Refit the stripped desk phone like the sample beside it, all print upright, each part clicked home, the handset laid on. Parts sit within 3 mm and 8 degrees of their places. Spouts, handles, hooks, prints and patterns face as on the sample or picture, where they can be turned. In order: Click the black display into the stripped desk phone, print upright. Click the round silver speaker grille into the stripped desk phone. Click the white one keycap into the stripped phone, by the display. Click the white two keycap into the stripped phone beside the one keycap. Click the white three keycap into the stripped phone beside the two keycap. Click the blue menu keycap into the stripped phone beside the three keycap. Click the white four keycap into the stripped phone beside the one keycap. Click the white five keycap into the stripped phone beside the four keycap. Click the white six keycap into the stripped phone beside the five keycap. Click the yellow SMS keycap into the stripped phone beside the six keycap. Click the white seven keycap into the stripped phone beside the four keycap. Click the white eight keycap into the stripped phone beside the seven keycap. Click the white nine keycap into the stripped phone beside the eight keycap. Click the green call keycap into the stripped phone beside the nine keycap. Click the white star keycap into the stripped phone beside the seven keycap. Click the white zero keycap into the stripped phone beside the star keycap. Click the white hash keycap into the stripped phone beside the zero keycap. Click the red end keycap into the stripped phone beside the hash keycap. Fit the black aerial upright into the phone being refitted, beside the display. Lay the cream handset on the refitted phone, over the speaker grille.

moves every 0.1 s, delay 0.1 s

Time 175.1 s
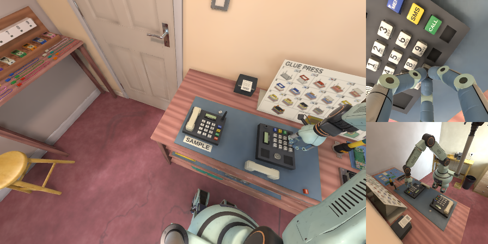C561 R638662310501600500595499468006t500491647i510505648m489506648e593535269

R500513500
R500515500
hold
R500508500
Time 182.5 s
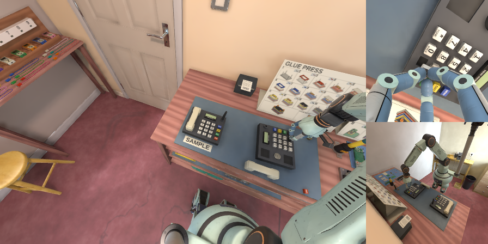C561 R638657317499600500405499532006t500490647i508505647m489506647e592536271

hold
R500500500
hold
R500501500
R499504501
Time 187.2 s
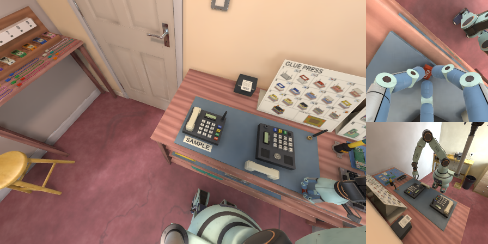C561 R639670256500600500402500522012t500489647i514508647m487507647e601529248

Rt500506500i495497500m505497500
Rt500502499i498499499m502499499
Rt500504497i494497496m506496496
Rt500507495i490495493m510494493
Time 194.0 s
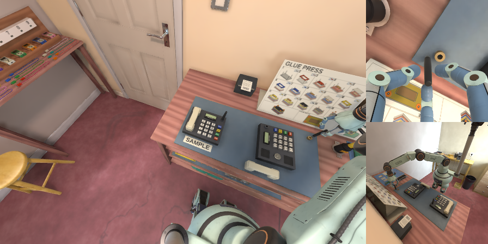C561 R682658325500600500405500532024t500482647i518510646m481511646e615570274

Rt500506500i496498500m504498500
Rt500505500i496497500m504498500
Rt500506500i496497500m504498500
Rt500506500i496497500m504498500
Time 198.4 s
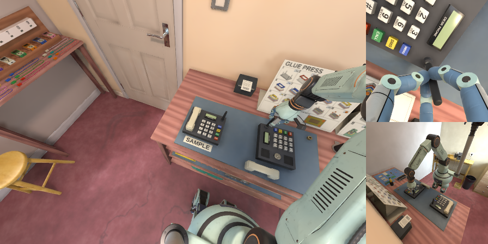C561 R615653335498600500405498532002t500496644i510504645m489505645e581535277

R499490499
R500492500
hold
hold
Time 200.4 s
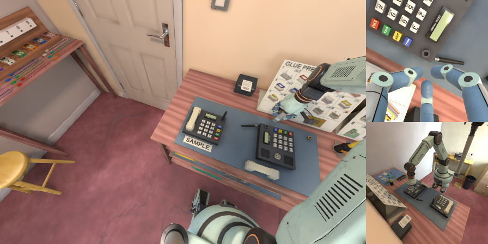C561 R613641336500600500405499532013t500486646i513507647m487507647e577529273

R500502500t500504500i495497500m505498500
R500502500t500504500i495497500m505497500
R500502500t500504501i495497500m505497500
R500506500t500504501m505497500
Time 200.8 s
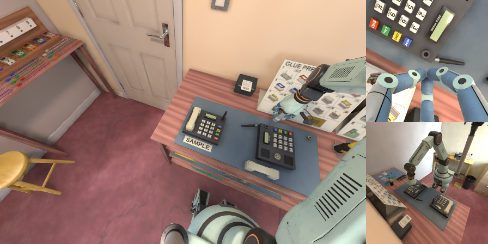C561 R613642336500600500405499532002t500491646i507504647m492505647e577530273

R500510500t500503500i498499499m502499499
R500511501t500505497i492496496m507496496
R500511501t500505497i492495496m508495496
R500509500
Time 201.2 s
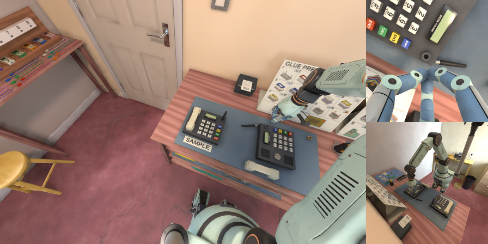C561 R613646336500600500405499532000t500493647i506504648m493504648e578531275

Rt500505498
R500492500m507496496
R500483500
R500483500
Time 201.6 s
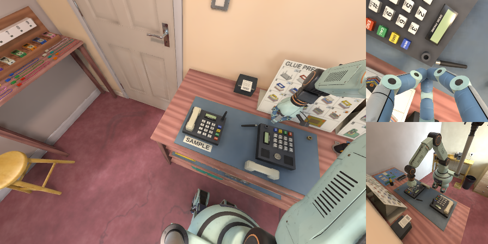C561 R613645336500600500405499532000t500492647i506503648m494503648e578531275

R500489500i493496496
Rm506496496
R500499500
hold
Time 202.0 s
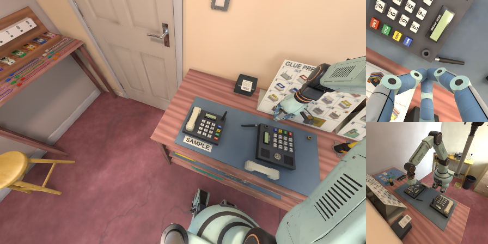C561 R613641336500600500405499532000t500492647i506503648m494503648e577529273

Rt500505497i494496496
R499501500500502500500t500504497
R495505501499508500500t500499499i500500498m500500498
R490511503499516500500t500489500i510506499m490506499
R481520506500529499500t500483499i516510499m484509499
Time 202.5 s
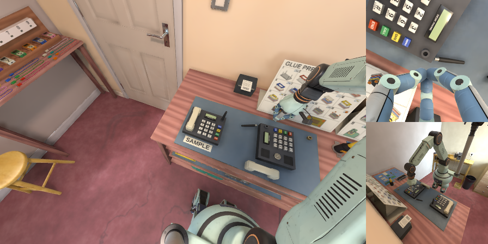C561 R613642336500600500407500537000t500491647i507503647m493503647e577530274

R473529509500541499500t500484500i515509500m485509500
R465536511500548500500
R462539512500550500500
R466537511500547500500m499501500
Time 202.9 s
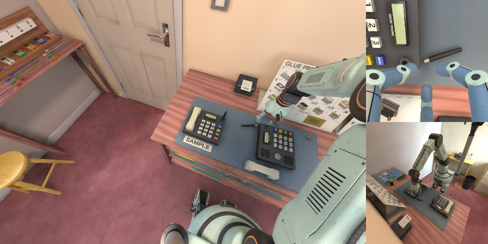C561 R601654340500600500441500581034t500474647i521512647m479512646e574534279

R474533508500540500500
R485523505500526500500t500501500
R494513502501512500500
R497506500501505500500
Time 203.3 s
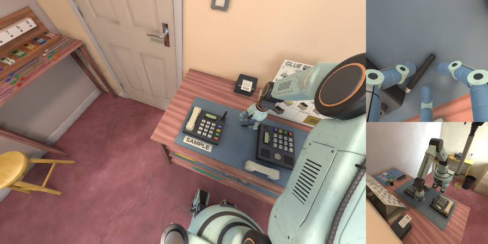C561 R590668343500600499494501600036t500474647i523513647m477513646e571541287

R499502500
hold
hold
R500505500t500505500i495498500m504498500
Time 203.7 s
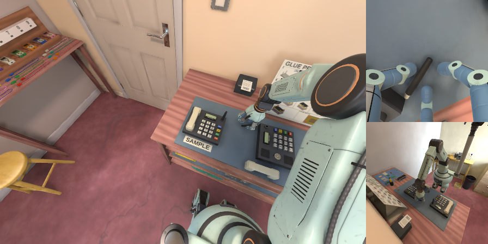C561 R589670343500600500499500600036t500474647i523513647m477513646e570542288

R500509501
R500509501t500505500i495498500m504498500
R500505500t500505500i495497500m504498500
Rt500505500i496497500m504498500
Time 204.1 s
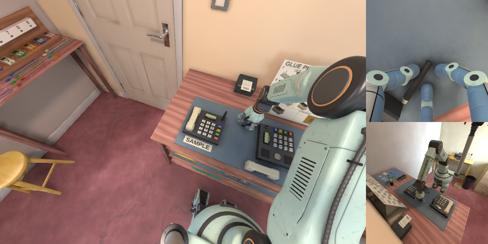C561 R589673344500600500499500600026t500480647i518511647m481511646e571543289

Rt500505500i495497500m504498500
R500500500t500505500i495497500m504498500
Rt500505500i495497500m504498500
Rt500500499i495497500m504497500
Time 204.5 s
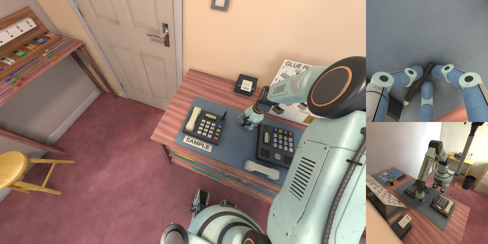C561 R589673344500600500499500600016t500485647i514508647m485509647e571544289

R500501500t500500499i494496499m505497500
Ri493496499m505497500
Ri498498499m505496500
Rm506496499
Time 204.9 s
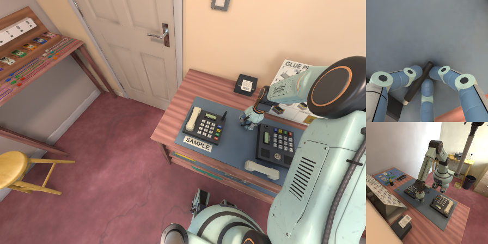C561 R589673344500600500499500600011t500483647i510506648m489507648e571544289

Rm506496499
Rt500503499i496497498m504497498
Rt500506497i491495496m507495495
Rt500508496i489494494m509494493
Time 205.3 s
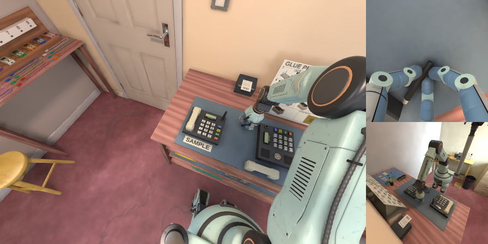C561 R589673344500600500499500600009t500483647i509506647m492506648e571543289

R500499500i491494495
R500496500t500508497m508494495
R500491500
R500488500500500501500
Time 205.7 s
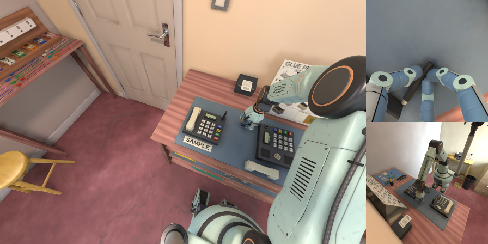C561 R589672344500600500499500600006t500484647i506505646m494505646e571543289

R501486499500500502500
R503484499501501504500
R506482498503504509500
R509480497505506514500
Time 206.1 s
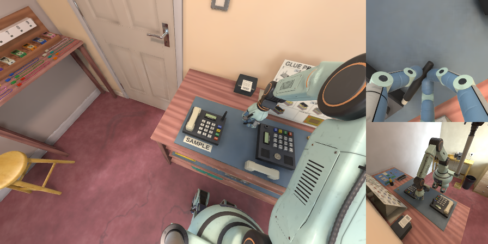C561 R590665343495600501500499600005t500484647i506505646m494505646e571540286

R513478496507507517500
R515478496508507520500
R515479496509508521500
R515480496509508521500
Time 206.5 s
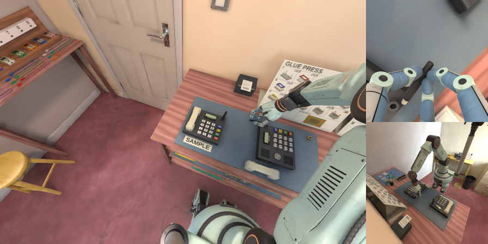C561 R595656342470595513512490599005t500484647i506505646m494505646e579536279

R515482495509508521500
R515483495508508521500
R515485496508508520500
R514488496508508520500
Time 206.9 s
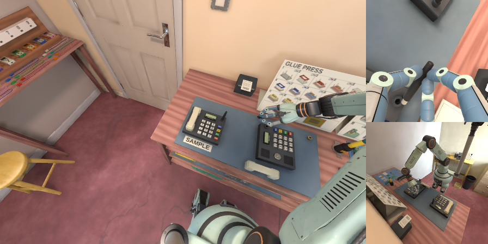C561 R600647340446579530529484594005t500484647i506505646m494505646e590538274

R514489495509508521500
R515490495509508521500
R515492495508508521500
R514494495508508521500
